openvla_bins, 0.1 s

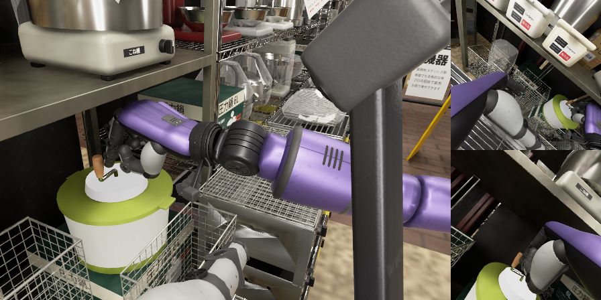R -268 23 750, -68 46 57, -59 -80 -6, 0, tips 37 77 140, 31 81 217, 11 76 130, -18 70 116, -39 68 105. L -85 141 298, -6 4 100, 93 -37 7, 168, tips 26 18 216, 37 -182 218, 7 -183 219, -22 -184 213, -49 -181 180. Camera 964, 5 -89 -44

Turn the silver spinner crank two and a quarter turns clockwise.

127 128 128 128 128 128 0 128 128 128 128 128 128 128 128 128 128 128 128 128 128 128 128 128 128 128 128 128 255 128 128 128 128 128 128 128 128 128 128 128 128 128 128 128
